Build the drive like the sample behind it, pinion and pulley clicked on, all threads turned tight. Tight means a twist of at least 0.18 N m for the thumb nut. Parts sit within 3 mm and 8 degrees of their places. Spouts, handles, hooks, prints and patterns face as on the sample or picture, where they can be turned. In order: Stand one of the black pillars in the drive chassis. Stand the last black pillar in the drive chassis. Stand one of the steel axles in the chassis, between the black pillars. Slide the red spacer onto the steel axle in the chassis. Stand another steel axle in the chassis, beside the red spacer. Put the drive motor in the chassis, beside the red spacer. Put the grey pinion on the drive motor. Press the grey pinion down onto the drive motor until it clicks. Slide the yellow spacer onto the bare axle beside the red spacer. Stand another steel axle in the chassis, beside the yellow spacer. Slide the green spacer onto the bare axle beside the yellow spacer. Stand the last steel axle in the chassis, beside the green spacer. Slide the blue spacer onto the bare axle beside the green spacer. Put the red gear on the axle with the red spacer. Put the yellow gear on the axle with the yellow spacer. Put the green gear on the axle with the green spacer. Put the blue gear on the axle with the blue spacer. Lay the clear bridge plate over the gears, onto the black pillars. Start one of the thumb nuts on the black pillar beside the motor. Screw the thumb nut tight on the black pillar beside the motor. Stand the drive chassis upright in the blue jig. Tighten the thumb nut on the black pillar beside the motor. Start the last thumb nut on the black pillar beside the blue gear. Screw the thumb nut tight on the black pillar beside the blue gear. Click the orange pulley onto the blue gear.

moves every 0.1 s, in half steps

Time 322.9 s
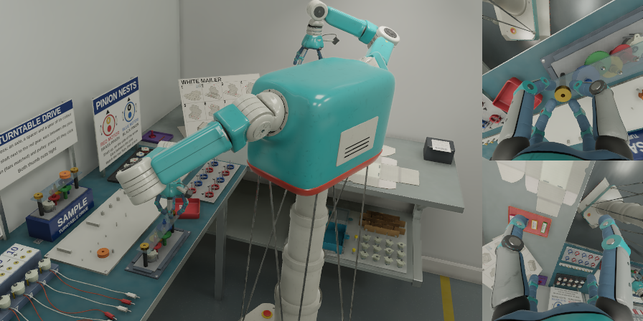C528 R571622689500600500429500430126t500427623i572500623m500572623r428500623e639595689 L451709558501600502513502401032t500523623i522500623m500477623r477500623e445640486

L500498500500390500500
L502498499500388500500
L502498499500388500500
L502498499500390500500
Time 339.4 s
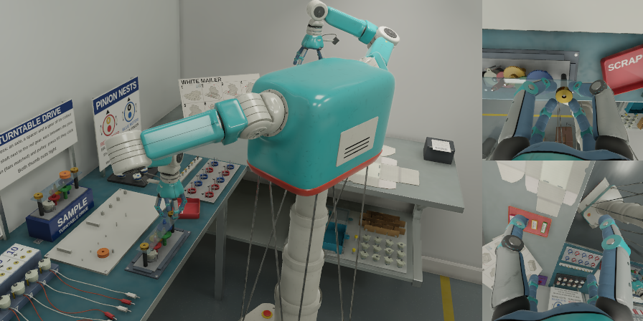C528 R571622689500600500429500430126t500427623i572500623m500572623r428500623e639595689 L451710558500600502446499584030t500521622i521500622m500478622r478500623e436625493

L502496499500402500500t500502501
L500498500500392500500
L500498500501388502500i501500500
L500498500501388502500
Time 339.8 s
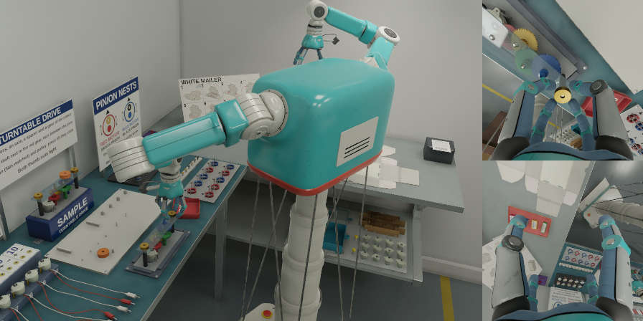C528 R571622689500600500429500430126t500427623i572500623m500572623r428500623e639595689 L451710558500600502403500524033t500523623i522500623m500477623r477500623e438629491

L503498501500390500500
L503498501500390500500
L500498500500388500500
L500498500500388500500
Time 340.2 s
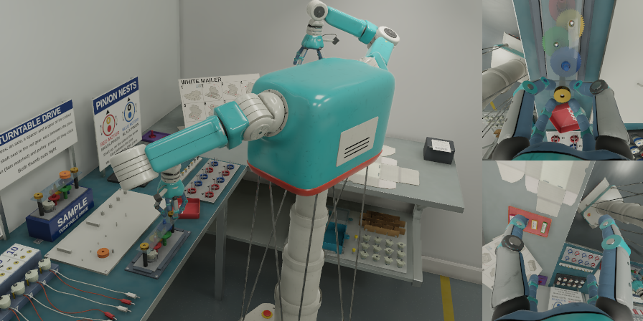C528 R571622689500600500429500430126t500427623i572500623m500572623r428500623e639595689 L451710558500600502416501446033t500523623i523500623m500477623r477500623e440633489

L502498499500390500500
L502498499500390500500
L502496499500388500500
L502498499500388500500
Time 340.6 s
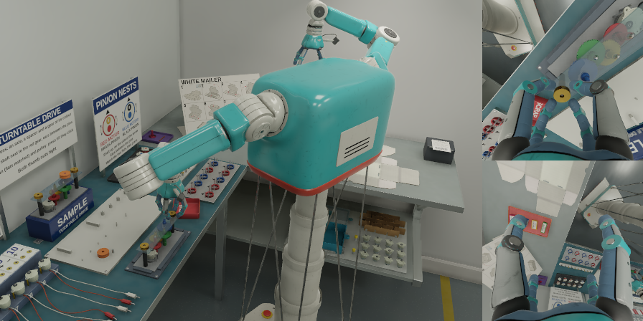C528 R571622689500600500429500430126t500427623i572500623m500572623r428500623e639595689 L451710558500600501482501402033t500523623i523500623m500477623r477500623e443639487

L500498500501390502500
L501498502501390502500
L503498501500390500500
L502498499502388499500
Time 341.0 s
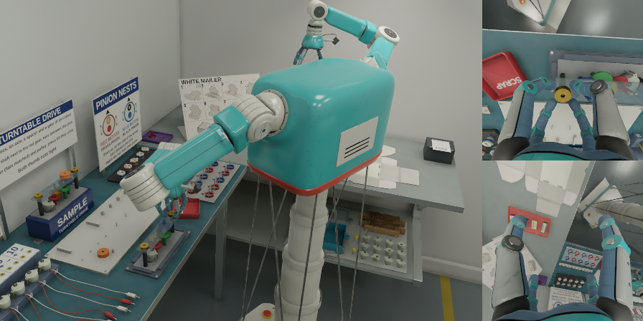C528 R571622689500600500429500430126t500427623i572500623m500572623r428500623e639595689 L451710558500600502559501420033t500523623i523500623m500477623r477500623e447645485

L500498500500388500500
L502498499500390500500e522530497
L502498499500390500500
L500496500500390500500
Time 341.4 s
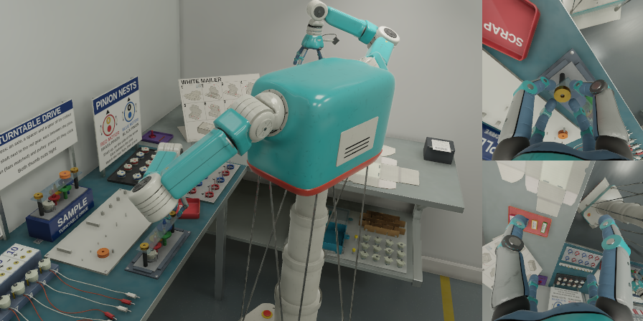C528 R571622689500600500429500430126t500427623i572500623m500572623r428500623e639595689 L451710558500600502599500489033t500523623i523500623m500477623r477500623e452652484

L501498502500392500500t500497501i496500501m500505500r505500500
L500498500500410500500t500490500i490500500m500506500r506500500
L502498499500432500500t500490500i495500500
L502498499500462500500t500494500i493500500m500506500r506500500
